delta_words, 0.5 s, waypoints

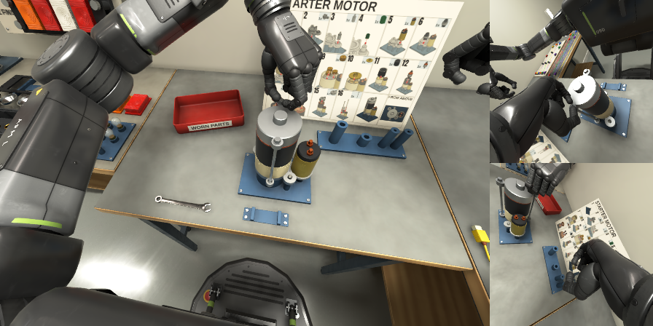R 345 204 265, 0 100 0, -63 0 78, 8, tips 17 30 106, 18 64 108, 6 43 74, -10 41 66, -21 39 60. L 66 248 289, 7 99 -10, -56 12 82, 1, tips 20 -34 106, 19 -57 108, 7 -44 68, -10 -41 61, -21 -40 54. Base. Camera 1266, -2 84 54, 100 3 0

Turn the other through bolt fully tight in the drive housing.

R left 1 open 1t500500500i500500500m500500500r500500500l500500499 L left 1 up 1 away 5 ccw 50 open 7t500506499i499496500m500500500r500500500l500500500 B500500500
